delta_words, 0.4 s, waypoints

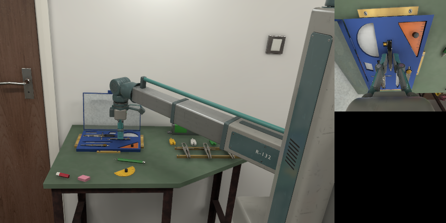R -173 592 1198, 0 100 0, 9 0 -100, 15. Camera 630, 2 36 93, 100 -6 0

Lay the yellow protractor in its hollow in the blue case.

R right 20 up 20 near 70 ccw 1 open 13
